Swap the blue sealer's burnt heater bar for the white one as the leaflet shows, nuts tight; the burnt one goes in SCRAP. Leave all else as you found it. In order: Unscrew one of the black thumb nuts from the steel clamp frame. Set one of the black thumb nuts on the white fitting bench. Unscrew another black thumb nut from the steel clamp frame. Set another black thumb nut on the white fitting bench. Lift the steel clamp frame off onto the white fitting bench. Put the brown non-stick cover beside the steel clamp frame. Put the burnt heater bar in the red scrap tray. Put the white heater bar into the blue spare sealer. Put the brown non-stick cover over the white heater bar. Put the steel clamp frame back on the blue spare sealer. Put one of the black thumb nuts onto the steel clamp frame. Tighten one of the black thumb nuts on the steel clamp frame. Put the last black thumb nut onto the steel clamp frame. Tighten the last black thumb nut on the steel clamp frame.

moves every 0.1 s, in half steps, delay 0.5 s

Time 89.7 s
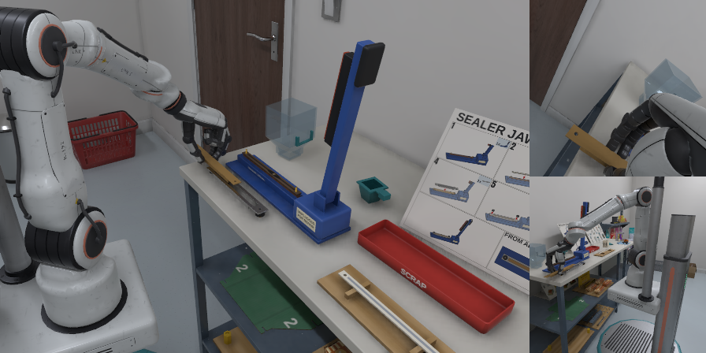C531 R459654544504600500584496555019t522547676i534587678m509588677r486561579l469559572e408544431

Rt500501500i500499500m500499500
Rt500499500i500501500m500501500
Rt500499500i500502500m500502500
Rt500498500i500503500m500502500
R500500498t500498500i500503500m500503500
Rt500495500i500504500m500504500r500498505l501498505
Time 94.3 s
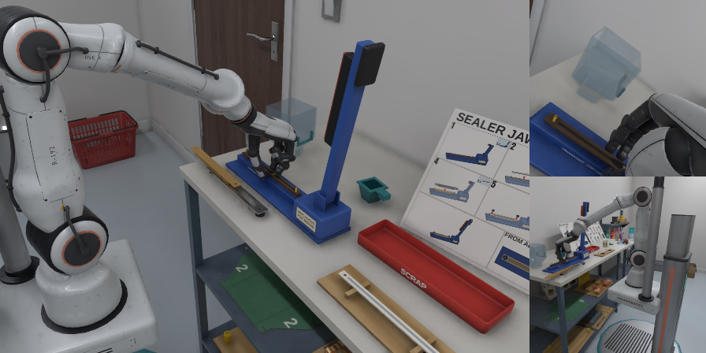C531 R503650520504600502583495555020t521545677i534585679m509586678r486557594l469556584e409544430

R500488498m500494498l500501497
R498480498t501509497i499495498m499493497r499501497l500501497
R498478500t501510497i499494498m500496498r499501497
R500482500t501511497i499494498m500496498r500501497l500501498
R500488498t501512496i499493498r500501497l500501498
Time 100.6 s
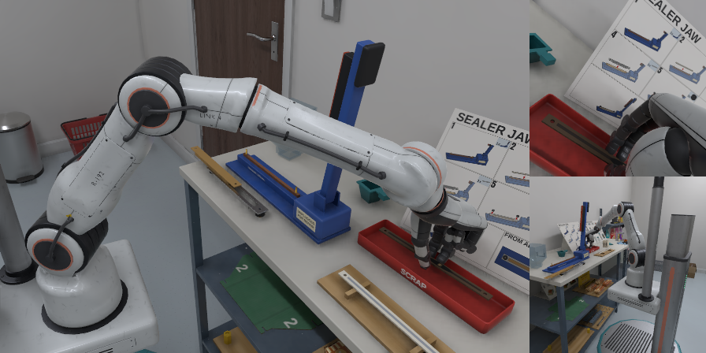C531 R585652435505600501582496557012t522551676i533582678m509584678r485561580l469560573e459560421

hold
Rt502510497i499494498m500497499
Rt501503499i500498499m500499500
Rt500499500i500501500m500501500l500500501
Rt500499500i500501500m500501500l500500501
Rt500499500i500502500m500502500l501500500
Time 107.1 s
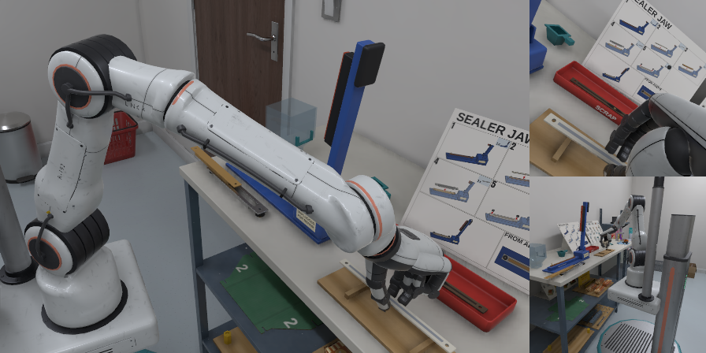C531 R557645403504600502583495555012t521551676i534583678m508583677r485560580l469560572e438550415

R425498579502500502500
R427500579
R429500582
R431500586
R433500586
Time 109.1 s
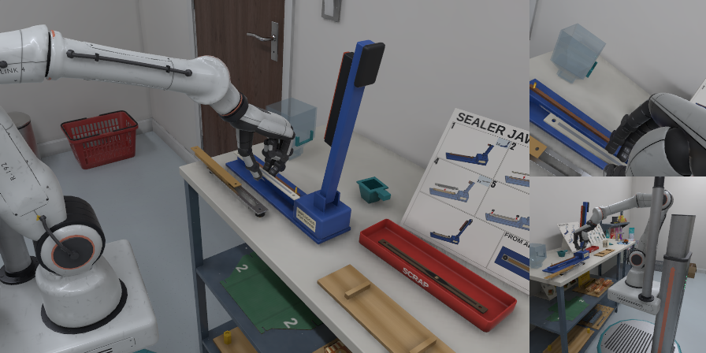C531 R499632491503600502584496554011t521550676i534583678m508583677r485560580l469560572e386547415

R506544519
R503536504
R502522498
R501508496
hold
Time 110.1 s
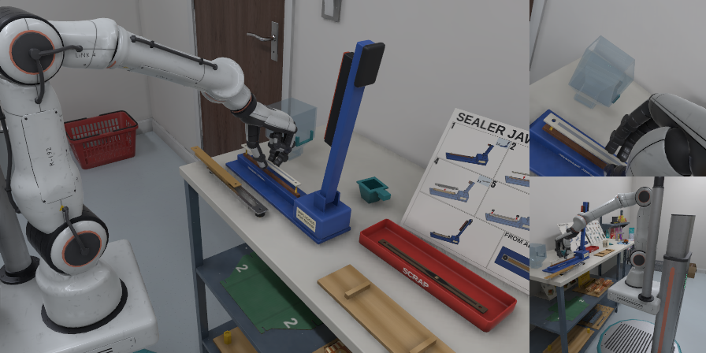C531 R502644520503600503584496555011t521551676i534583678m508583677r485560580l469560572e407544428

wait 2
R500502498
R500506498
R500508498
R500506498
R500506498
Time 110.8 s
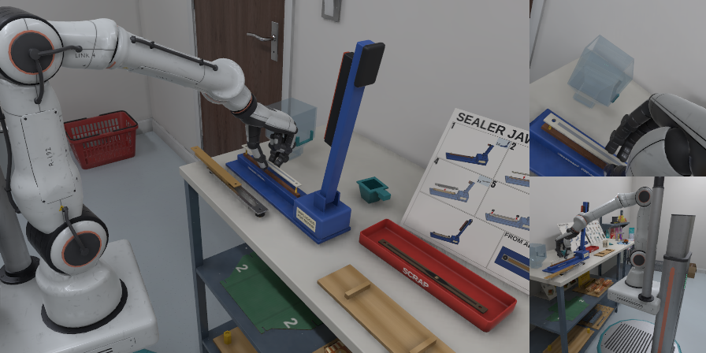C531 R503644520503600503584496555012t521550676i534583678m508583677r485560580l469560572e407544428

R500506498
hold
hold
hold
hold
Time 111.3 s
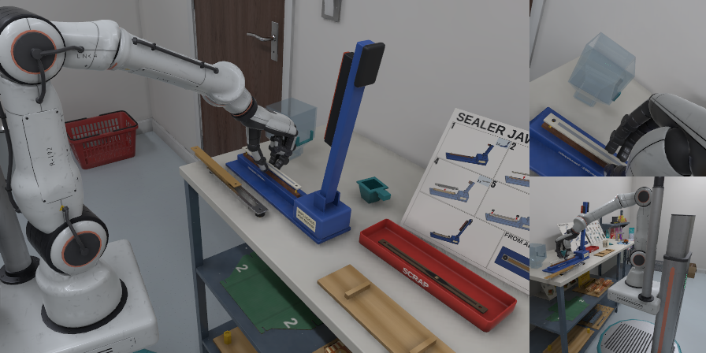C531 R503646520503600503584496555012t521550676i534583678m508583677r485560580l469560572e408544428

R500504498
R500510498
R500514498
R500512498
R498508498
hold
Ri498493498m500495499r500501499
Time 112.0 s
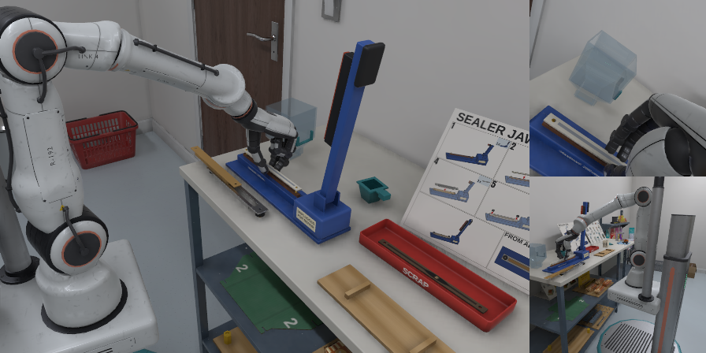C531 R503647520503600503584496555011t521551676i534583678m508583677r485560580l469560572e408544429

hold
Rt500510497i499495498m500496499r500501500
Rt500503499i500498499m500499499r500500501
Rt500499500i501501500m500501500r500499500
Rt500499500i500501500m500502500
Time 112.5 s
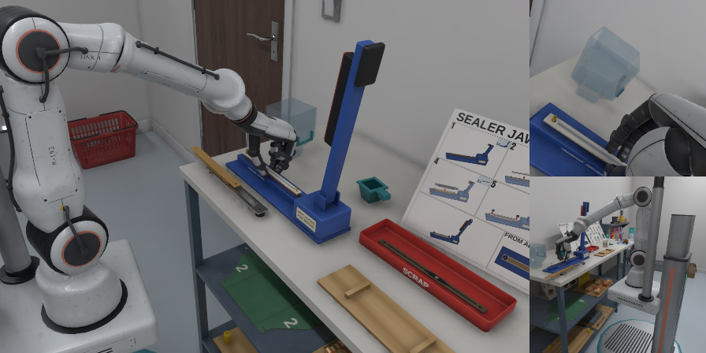C531 R503650520503600503584496555012t521551676i534583678m508583677r485560580l469560572e409544429

R500500498t500499500i500502500m500502500
Rt500498500i500503500m500503500
Rt500494500i500506500m500507501r500500502l500499502
Rt500488500i500510500m500514501r500499505l500499504
Rt500491500m500514501l501496506
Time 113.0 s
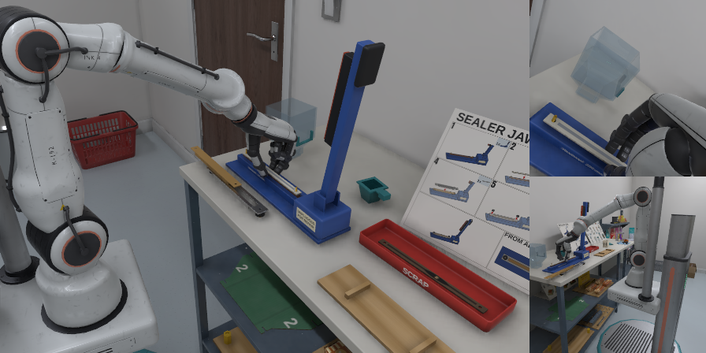C531 R503650520503600503584496555014t521549676i534584678m509584677r486560580l469560572e409544429

Rm500505500r500498509l501499506
Rm500499500l501499503
Rr500501505l500500502
R500496498r500500503l500500502
R500478498r500500503l500500502
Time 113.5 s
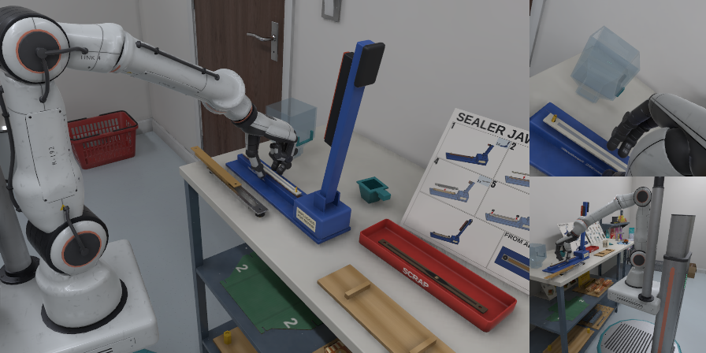C531 R503650520503600503584496555034t521539676i533593678m509595678r486559583l469558575e409544429

R498456500l501500502
R487434504l501500502
R470424514l501500502
R446440527l500499502
R424464541500502500500
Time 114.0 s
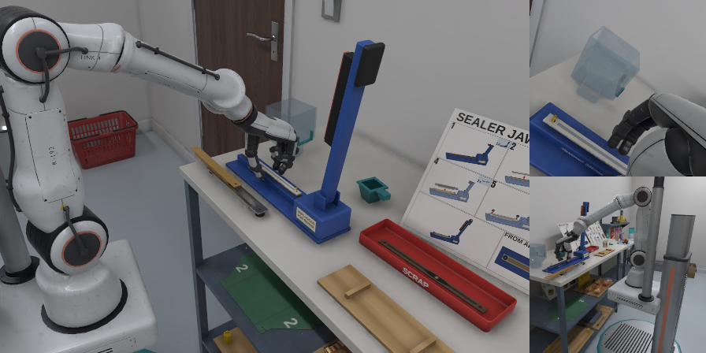C531 R503649519503600503584496555038t521537676i534596678m509597678r486558592l469557581e409544429

R413486547
R407496549
R409500549
R409502549500498502500
R413512547
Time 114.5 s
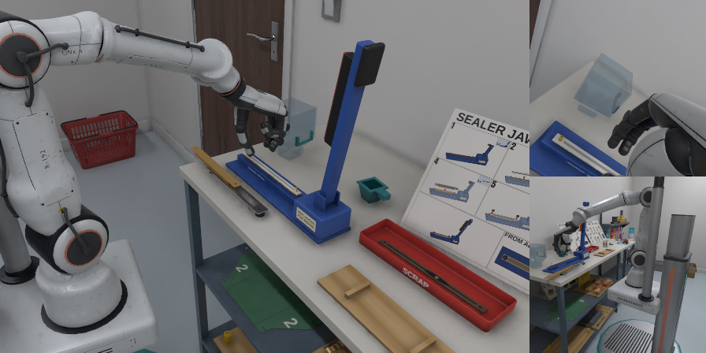C531 R495634524504600503584495554038t521537676i534596678m509597678r486558594l470556584e404544424

R420526544
R439548533
R461564519
R485558508
R496544499
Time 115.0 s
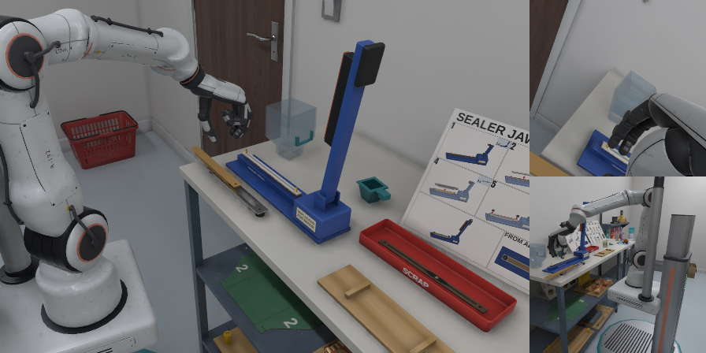C531 R470633537505600503584495554038t521537676i534596678m509597678r486558594l469555584e404544420

R501522496
R500506498500500500500
hold
hold
R500514498
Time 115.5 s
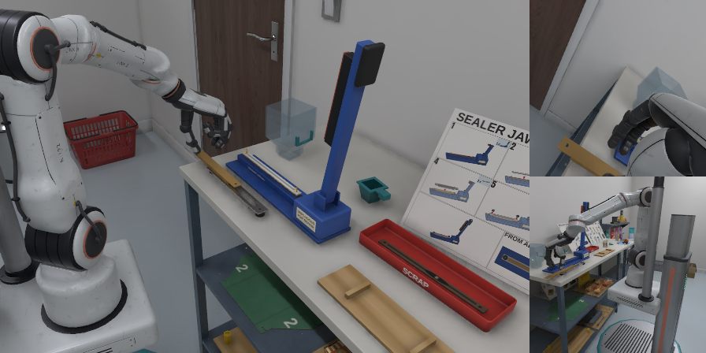C531 R459646544504600502584496554038t521537676i534596678m509597678r486558594l469555584e407544427

R500530498500498500500
R500534498
R500524498
R500514498
hold
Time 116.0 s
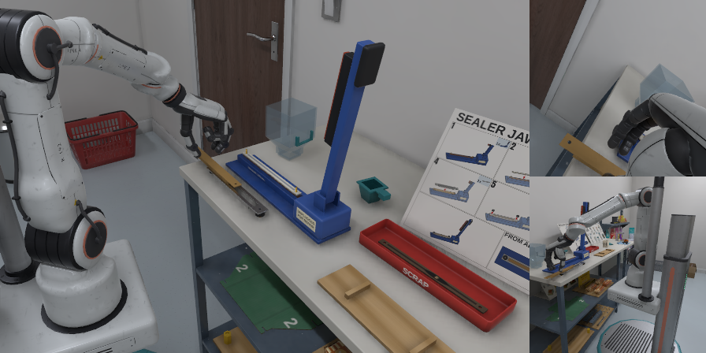C531 R459648544504600502584496554038t521537676i534596678m509597678r486558594l469555584e407544428

hold
hold
hold
Rt500502500i500498500m500498500
Rt500507500i500492500m500492500
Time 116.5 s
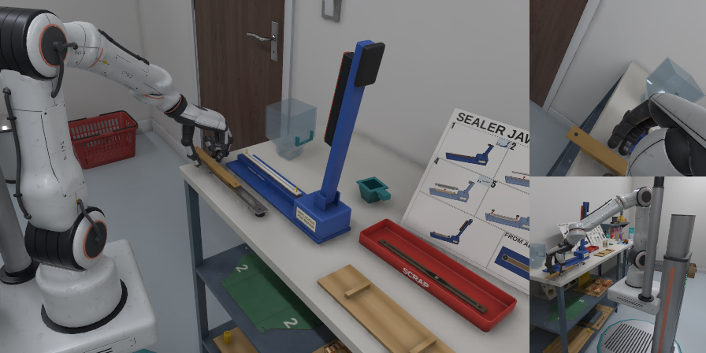C531 R459655544504600502583496555038t521537676i534596678m509597678r486558594l469555584e408544432

Rt500511500i500489500m500489500
Rt500510500i500494500m500490500
Rt501503499m500499499r500500499l501500500
Rt501508497i499497498m500498498r500500496l501501497
Rt502515495i499493497m500495497l501501496
Rt501515495i499492497m500493497r500500496
Rt501515496i499491498m500492497r500500496l501501497
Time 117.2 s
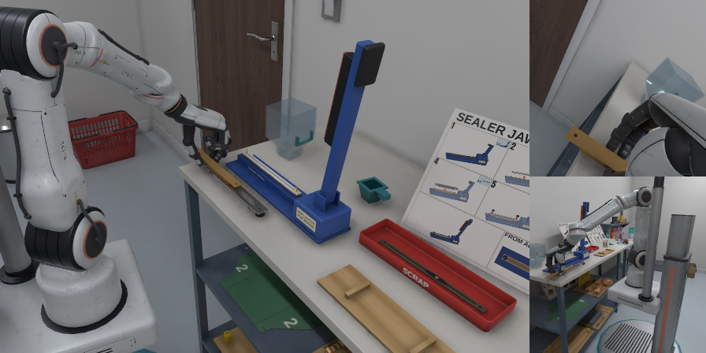C531 R459655544504600502583496555022t521545677i534587678m509588678r486558594l469555584e408544431

Rr500500496l501501497
Rr500501496l500501497
R500494498r499501496l500501497
R500490498
R500484498r500501496l500501497
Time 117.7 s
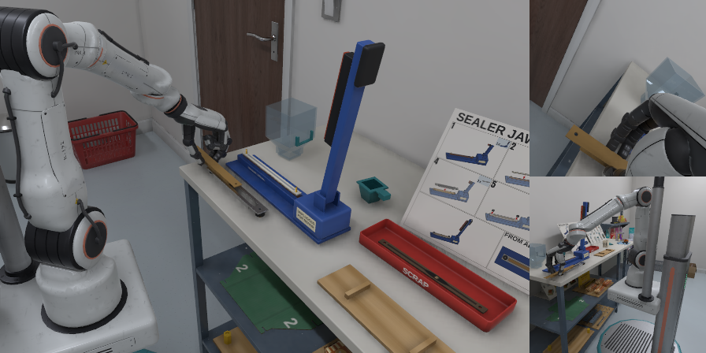C531 R459655544504600502584496555019t522547675i534587677m509588677r486558589l470557580e408544431

R500480498
R500478498r500501497l500501497
R500478498r499502498
R500486498
R500494498
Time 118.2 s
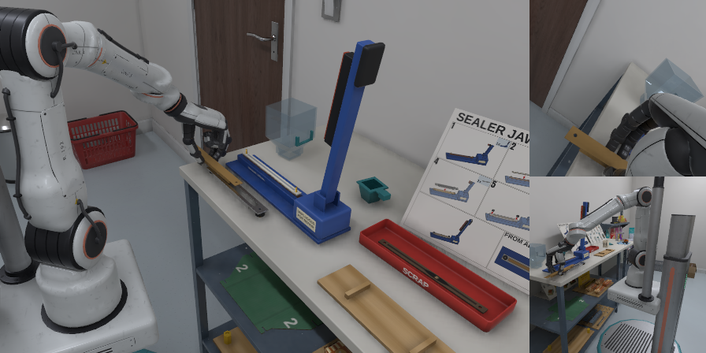C531 R459654544504600502584496555019t521546676i534586678m509587677r486558583l469558575e408544431

hold
hold
R500476498
R502452496
R517430490
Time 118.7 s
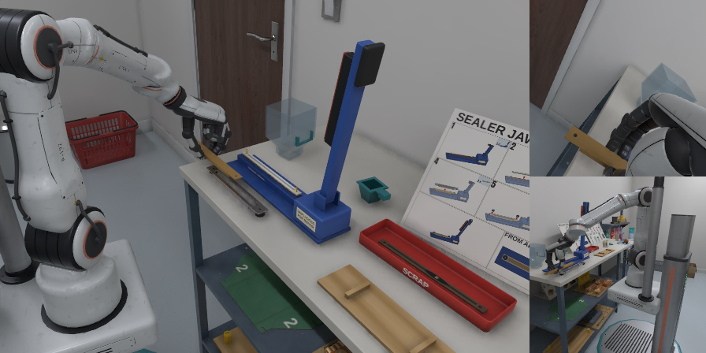C531 R459649544504600502584496555019t521546676i534586678m509587677r486561579l469560572e407544429

R537426482
R564446472
R585472463500502500500
R598490458
R600496458500502500500
R596506458
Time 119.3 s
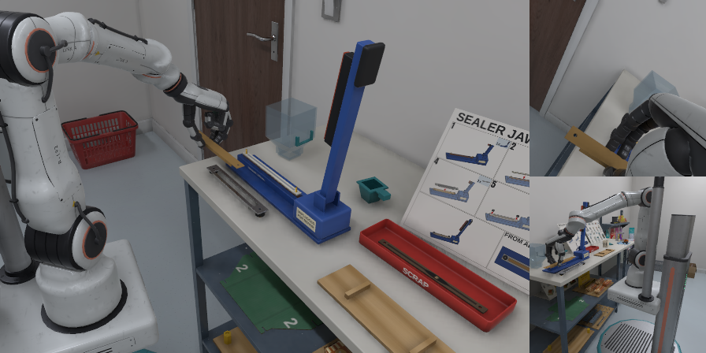C531 R461638543504600502583495555019t521546676i534586678m509587677r486561579l469560572e406544425

R585514463500502498500
R562530472
R539544483501502496500
R517548490
R504538497
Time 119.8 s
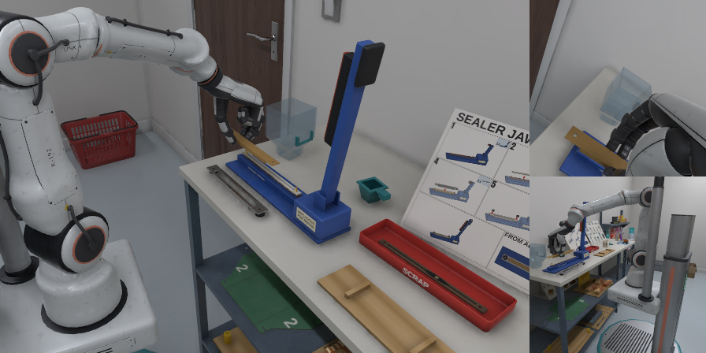C531 R485633533502600502584497554019t521546676i534586678m509587677r486561579l469560572e405544424

R498520498
hold
R498500498
hold
hold
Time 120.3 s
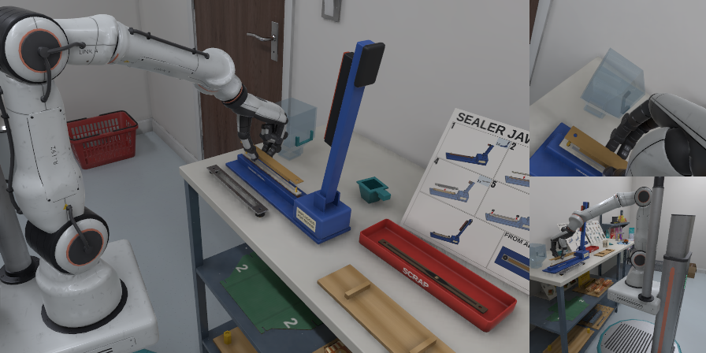C531 R497643528503600502585496553019t521546676i534586678m509587677r486561579l469560572e408544429

R500502498
R500506498
R500508498
R500508498
R500508498
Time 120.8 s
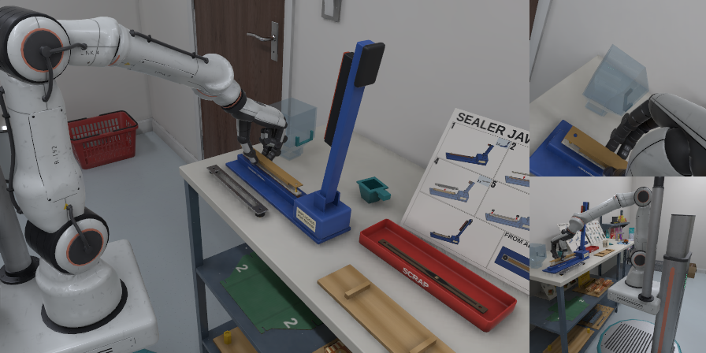C531 R497645528504600503585495553019t521546676i534586678m509587677r486561579l469560572e409544430

R500506498
R500502498
hold
hold
R500506498
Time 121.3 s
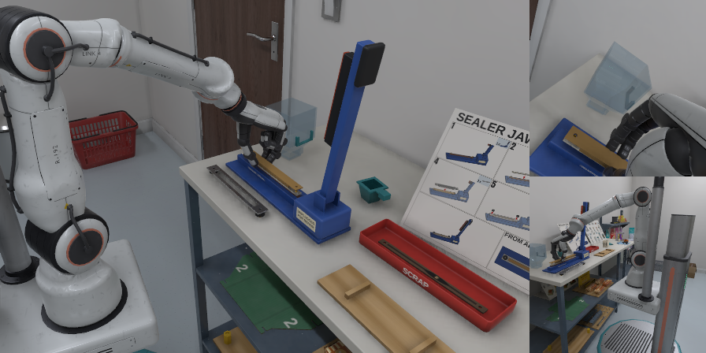C531 R497647528504600502585496553019t521546676i534586678m509587677r486561579l469560572e409544430

R500512498
hold
R498502498
hold
hold
R500498498t502512497i499494498m499495498
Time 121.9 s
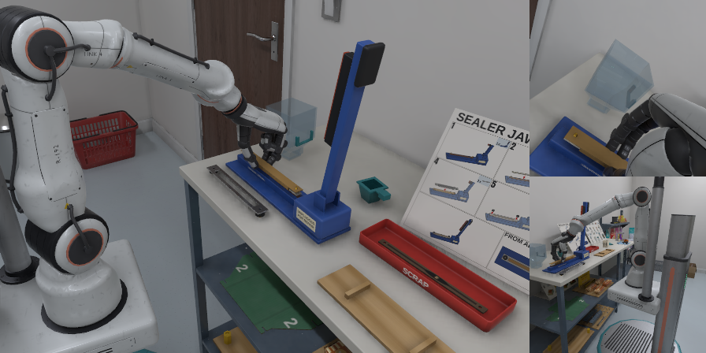C531 R497649528504600502585496553019t521546676i534586678m509587677r486561579l469560572e410544431

Rt501504499i500498499m500498499
Rt500499500i500501500m500501500
Rt500499500i500501500m500501500
Rt500499500i500502500m500502500
Rt500498500i500502500m500502500
Rt500494500i500507500m500506500r500499502l500499502
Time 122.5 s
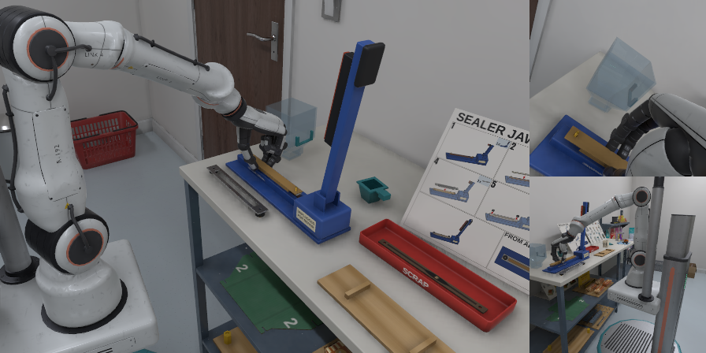C531 R497650528504600503585495553019t521546676i534586678m509587677r486561579l469560572e410544431

Rt500491500i500510500m500509500r501496504
Rr500498508l501497507
Rt500496500r500499506l502496506
Rr500500504l501498507
Rr500500503l501500505
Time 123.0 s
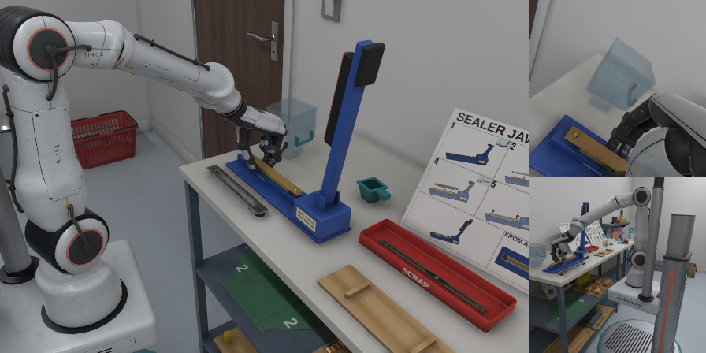C531 R497649528504600503585495553026t521543676i534590678m509590677r486561579l469560572e410544431

R500496498r500500503l500501504
R500480498t500499500r500500503l500500502
R499458496r500500503
R489436489r500500503l501500501
R479426477
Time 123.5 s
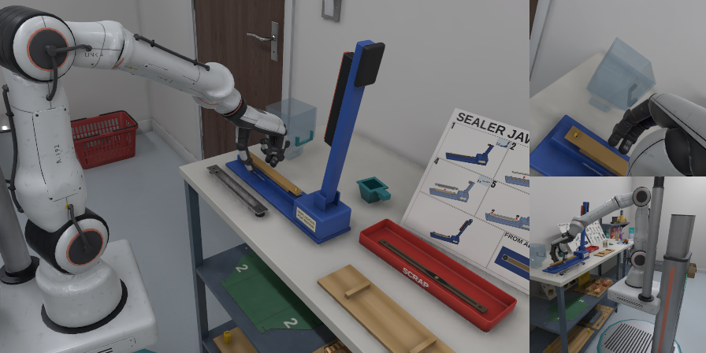C531 R497649528504600503585495553043t521535676i534599678m509599677r486557588l470555581e410544431

R457442458500498500500
R441470442
R437506438498498502500
R445536445498496502500
R462560463
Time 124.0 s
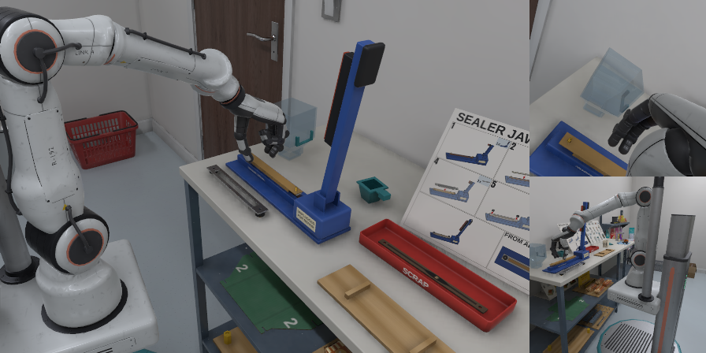C531 R496639527504600503585495553044t521534676i534599678m509599677r486557593l470556585e407544428

R480570479
R495562491
R498542498
R500522500
hold
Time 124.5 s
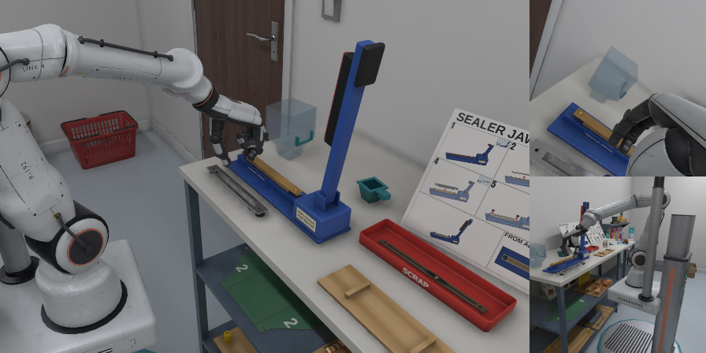C531 R482638513505600503583494555044t521534676i534599678m509599677r486557594l470556585e394546411

R500498498
hold
hold
hold
R500516498
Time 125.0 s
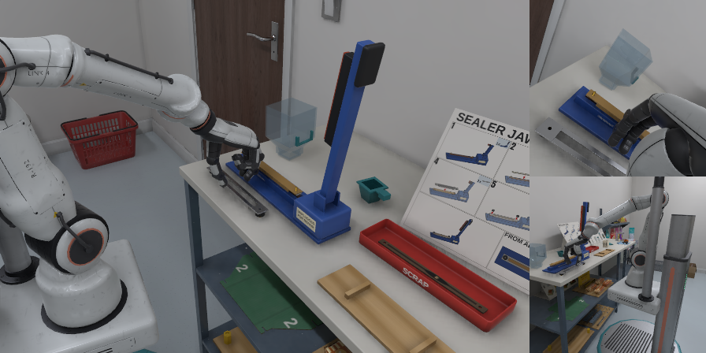C531 R480651511504600502583496555044t521534676i534599678m509599677r486557594l470556585e395546412

R500530498
R502532498
R502524498
R500514498
hold
Rm500501501
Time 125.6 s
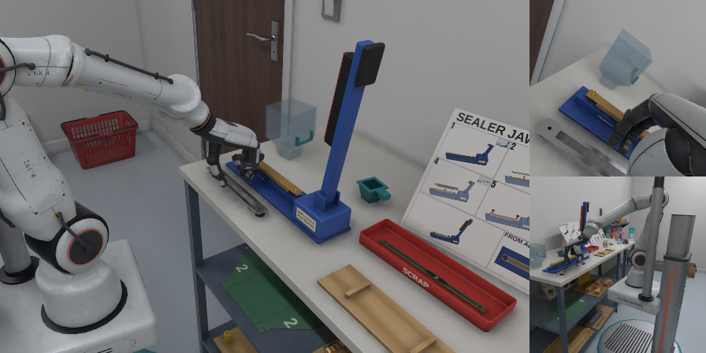C531 R480652511504600502583495555044t521534676i534599678m509599677r486557594l470556585e395546413

hold
Rt500502500i499498500m500498500
Rt500507500i499492500m500493500
Rt500511500i500489500m500489500
Rt500499500i500501500m500499500
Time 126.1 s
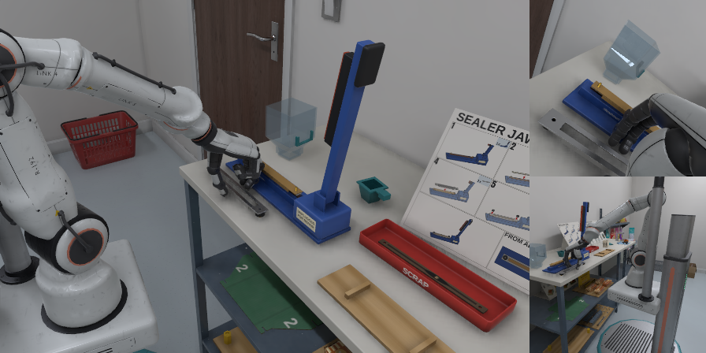C531 R480657511504600502583496555044t521534676i534599678m509599677r486557594l470556585e397545415

Rt501503499i500500499m500499499r500500499l500500499
Rt501511497i499496498m500496497r500500496l500500496
Rt502520495i499489498m499490497r500500496l501500496
R500500500r500500496l501501496
Rr500500496l501501496
Rr500500496
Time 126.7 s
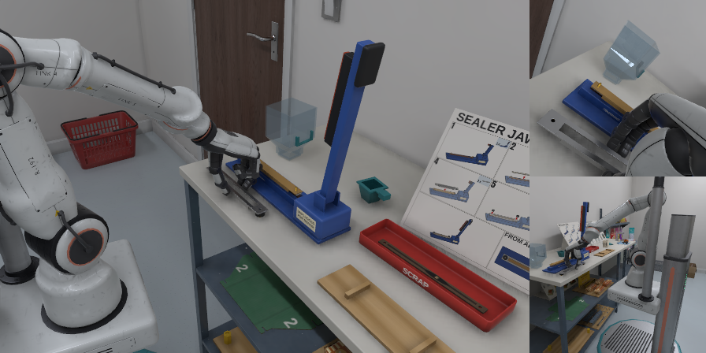C531 R480657511504600502583496555031t521540676i534592678m509592678r486557594l470556585e397545415

Rr500501496l500501497
R500496498m500492497r499501496l500501497
R500492498
R500486498r499501496l500501497
R500480500
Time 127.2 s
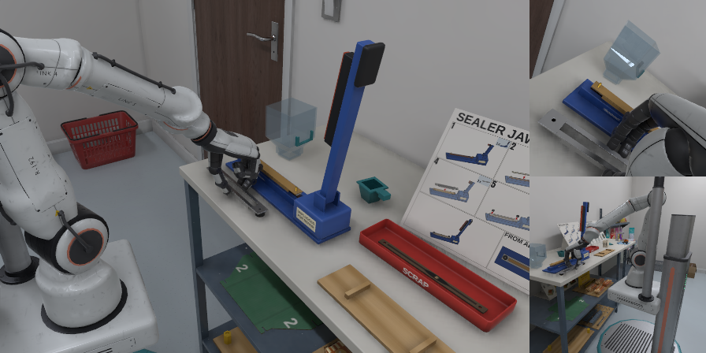C531 R480657511504600502583495555027t521542676i534590678m508591677r486557588l470557579e397545415

R500476500
R500476500r500502499l500501499
R500484498
hold
hold
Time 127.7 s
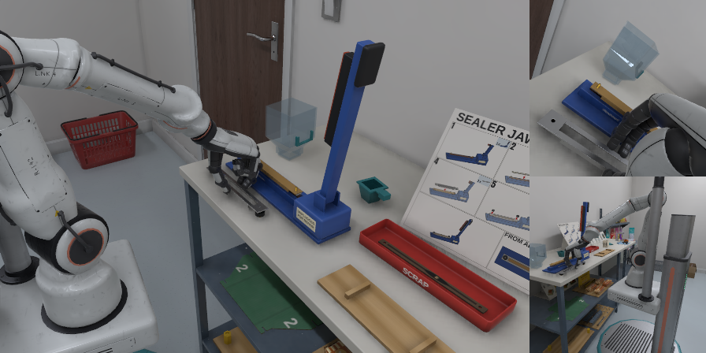C531 R480656511504600502583496555027t521542676i534591678m509591677r486558582l469558574e397545414

R500478498
R500454500
R508430503
R521422507
R548430516
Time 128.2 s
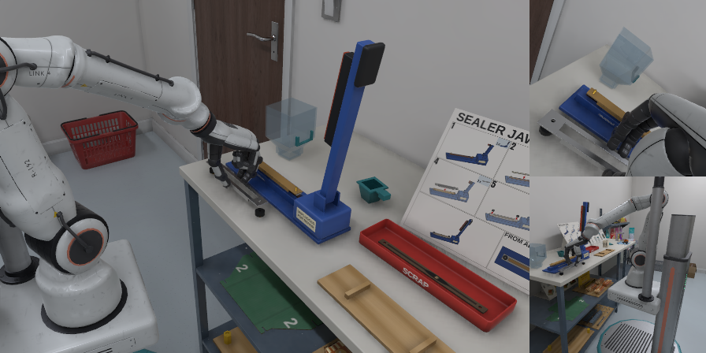C531 R480652511504600502583495555027t521542676i534591678m509591677r486560580l469560572e395546413

R573454526500500502500
R583486531
R577510528502502500500
R556530519
R533542510
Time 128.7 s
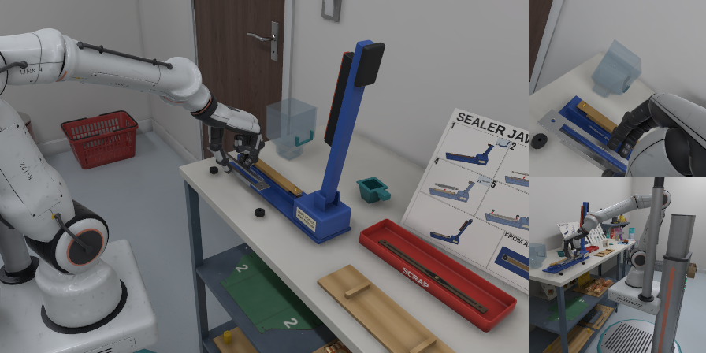C531 R482639512504600503583495555027t521542676i534590678m509591677r486560580l469560572e393546410

R514542504
R504534499
R500518498
R498504498
hold
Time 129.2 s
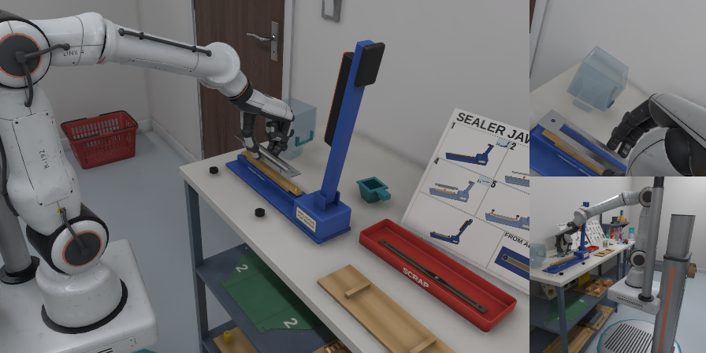C531 R501637519502600502584497555027t521542676i534591678m509591677r486560580l469560572e405544425

hold
R498500498
R499504496
R499506496
R499506496
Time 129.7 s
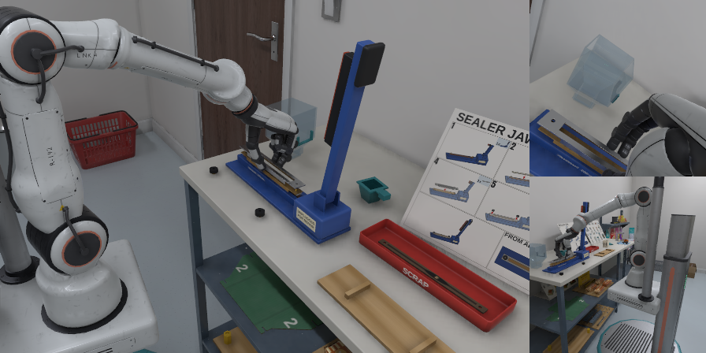C531 R503644520503600503584496554027t521542676i534590678m509591677r486560580l469560572e408544428

R500506498
R500504498
R500502498
hold
hold
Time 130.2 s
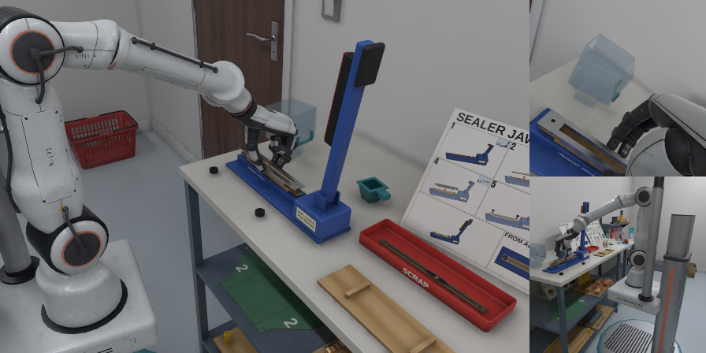C531 R503645520503600503584496554027t521542676i534590678m509591677r486560580l469560572e408544428

hold
R500502500
R500506500
R498506498
hold
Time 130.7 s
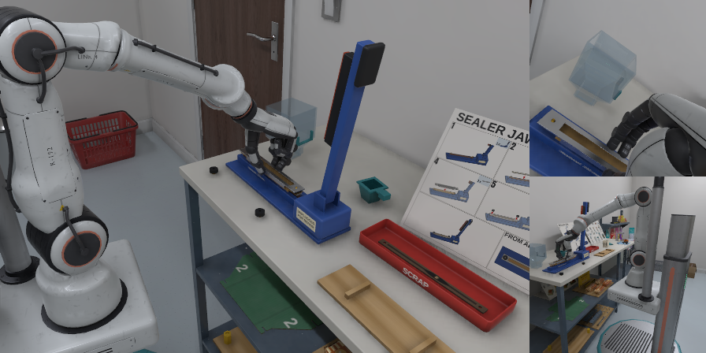C531 R503647520503600503584496554027t521542676i534590678m509591677r486560580l469560572e408544428

hold
hold
Rt500508498i499496499m500496499
Rt501500500i500499500m500499500
Rt500499500i500501500m500501500
R500500498t500499500i500502500m500502500
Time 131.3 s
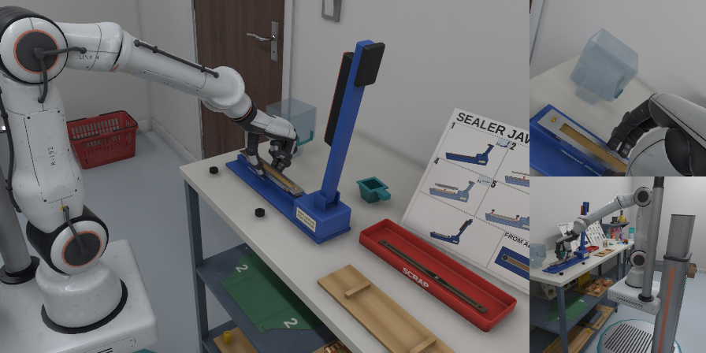C531 R503648520503600503584496554027t521542676i534590678m509591677r486560580l469560572e408544429

Rt500499500i500502500m500502500
Rt500498500i500503500m500503500
Rt500494500i500506500m500505500r500500504l501497503
Rm500505500r500498505l500498504
Rr500496506l501497508
Rr500498507l501499505
R498488498r500500506
R498468498t500500501r500501505l501500502
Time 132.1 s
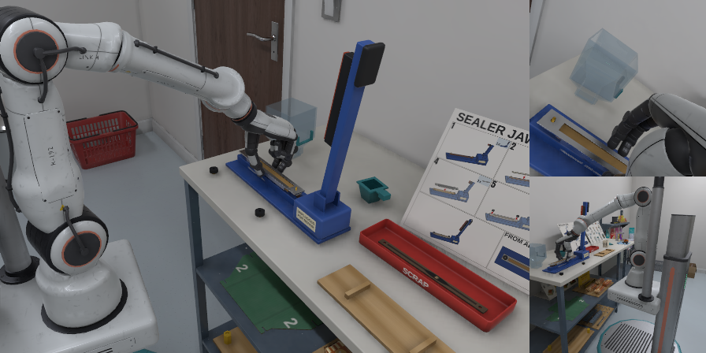C531 R503648520503600503584496554035t521539676i534594678m509595678r486560580l469560573e408544429

R492450503500504500500r500500503l500500502
R479440509500514500500r500500503l500500502
R464454514500524502500l500500502
R456478516500530502500r500500501
R451496520498534502500l501499501
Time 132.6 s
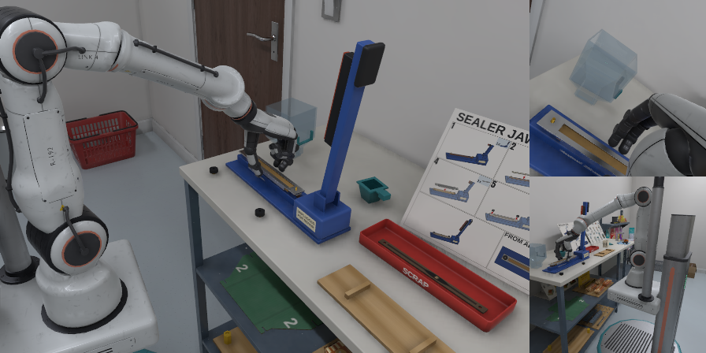C531 R503647519503600503584496554044t521534676i534599678m509599678r486557590l469556581e408544429

R449500524498536502500
R449500524498536504500l501500501
R449500522499536504500
R449500522500534502500
R449500522498534502500
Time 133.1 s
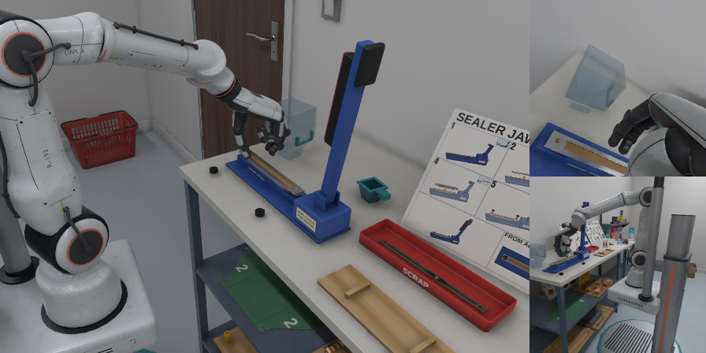C531 R495637523503600503593496537044t521534677i534599678m509599678r486557594l469556584e405544424

R447502521498536504500
R447502521499534506500
R447506521499534506500
R449516522498534504500
R455536518498530504500
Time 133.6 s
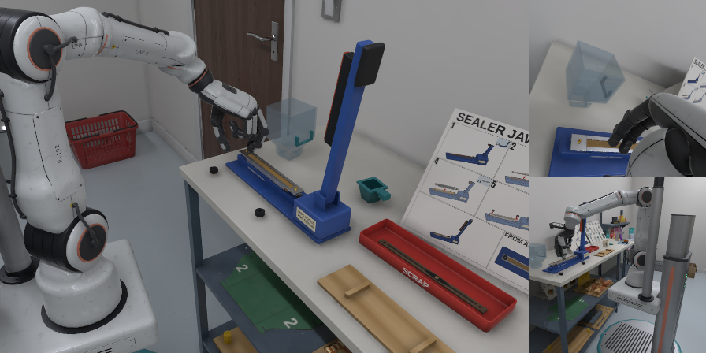C531 R481636529503600502600497504044t521534677i534599678m509599678r486557594l470556585e407544429

R468560512498522504500
R483566506499514504500
R494554503
R498532498
hold
